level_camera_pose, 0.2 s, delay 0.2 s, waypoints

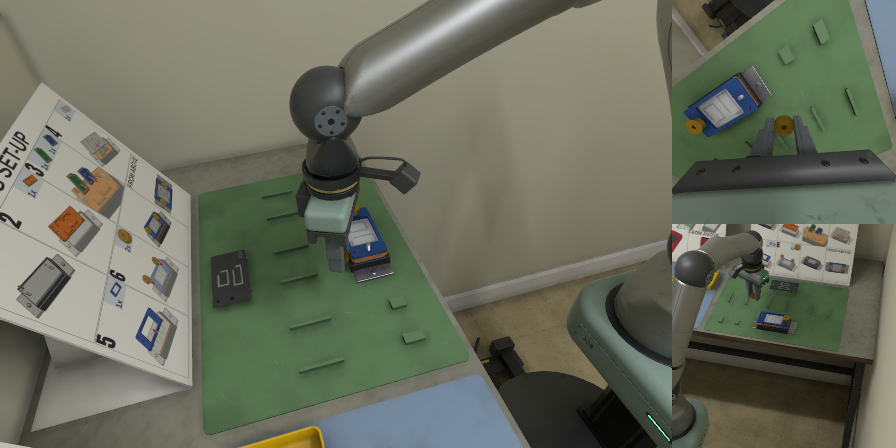R -21 416 400, 0 100 0, -19 0 -98, 24. Camera 498, -4 67 74, 100 6 0
R495604350500600500481500402024

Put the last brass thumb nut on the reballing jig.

R498603353500600500556500417017
